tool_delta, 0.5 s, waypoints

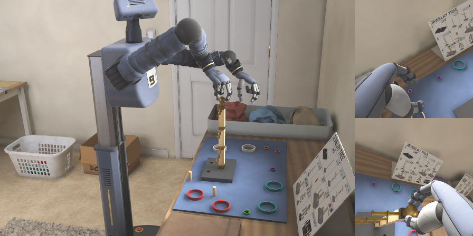R 175 521 1619, 1 100 0, 76 -1 -65, 23, tips 15 28 124, 24 65 125, 6 66 125, -10 43 56, -22 42 51. L 311 581 1780, -10 96 -28, -94 0 33, 38, tips 15 -21 125, 24 -73 126, 6 -73 125, -10 -40 66, -22 -39 60. Base. Camera 892, -1 35 94, 100 4 0

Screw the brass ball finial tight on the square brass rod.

R500499500500499550504t500497500i500502500m500502500r500500500l501499500 L501500500500500500501t500500500i500499500m500500500r500500500l500500500 B500500500
